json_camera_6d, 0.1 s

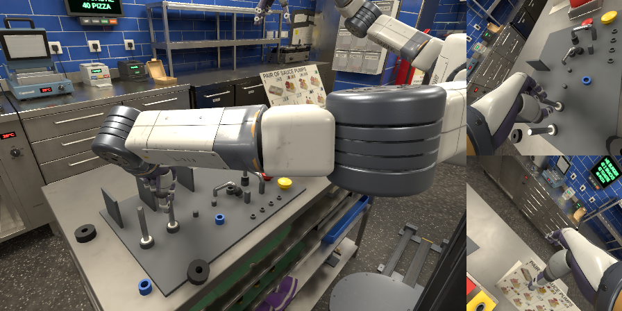R 136 -467 870, 0 89 45, -86 -23 46, 96, tips 15 -12 123, 21 106 124, 4 106 125, -13 107 122, -28 104 102. L -141 100 545, 0 89 46, 0 46 -89, 12, tips 15 -27 124, 15 -66 125, 6 -43 74, -10 -40 66, -22 -39 60. Base. Camera 421, 0 -89 -45
{"right": {"position": [0.136, -0.467, 0.870], "rotation": [-0.512, 0.388, -0.766, -0.859, -0.230, 0.458], "gripper": 0.096, "thumb": [0.015, -0.012, 0.123], "index": [0.021, 0.106, 0.124], "middle": [0.004, 0.106, 0.125], "ring": [-0.013, 0.107, 0.122], "little": [-0.028, 0.104, 0.102]}, "left": {"position": [-0.141, 0.100, 0.545], "rotation": [1.000, -0.003, -0.004, -0.002, 0.456, -0.890], "gripper": 0.012, "thumb": [0.015, -0.027, 0.124], "index": [0.015, -0.066, 0.125], "middle": [0.006, -0.043, 0.074], "ring": [-0.010, -0.040, 0.066], "little": [-0.022, -0.039, 0.060]}, "base": [0.000, 0.000, 0.000]}

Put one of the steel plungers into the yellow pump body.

{"right": {"position": [0.136, -0.466, 0.870], "rotation": [-0.512, 0.388, -0.766, -0.859, -0.230, 0.458], "gripper": 0.096, "thumb": [0.015, -0.012, 0.123], "index": [0.021, 0.106, 0.124], "middle": [0.004, 0.106, 0.125], "ring": [-0.013, 0.107, 0.122], "little": [-0.028, 0.104, 0.102]}, "left": {"position": [-0.141, 0.100, 0.544], "rotation": [1.000, -0.003, -0.004, -0.002, 0.455, -0.890], "gripper": 0.006, "thumb": [0.015, -0.032, 0.124], "index": [0.015, -0.062, 0.125], "middle": [0.006, -0.043, 0.074], "ring": [-0.010, -0.040, 0.066], "little": [-0.021, -0.039, 0.060]}, "base": [0.000, 0.000, 0.000]}
